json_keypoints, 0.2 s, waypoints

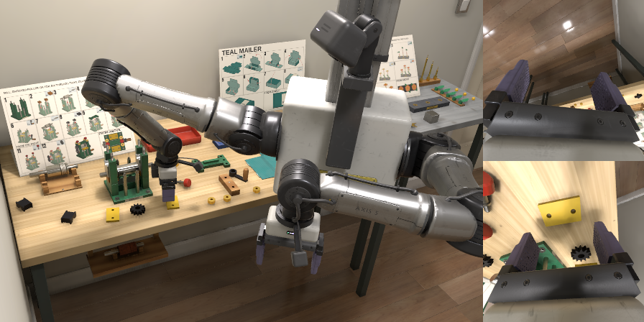R -105 -500 60, 1 0 -100, 92 39 1, 82. L 440 -87 359, 0 0 -100, 0 -100 0, 94. Base. Camera 1180 -94 1043, -83 -11 -54, -17 98 7
{"right": {"points": [-106.7, -499.8, 179.7, -152.4, -519.8, 59.2, -58.2, -479.7, 60.2]}, "left": {"points": [440.4, -87.4, 479.2, 440.5, -144.4, 359.2, 440.3, -30.4, 359.1]}, "base": [0.0, 0.0, 0.000]}

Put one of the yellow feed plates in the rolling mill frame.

{"right": {"points": [-108.5, -498.9, 155.7, -154.1, -519.4, 35.1, -60.2, -478.4, 36.2]}, "left": {"points": [440.0, -87.0, 479.3, 440.1, -144.0, 359.3, 439.9, -30.0, 359.3]}, "base": [0.0, 0.1, 0.000]}
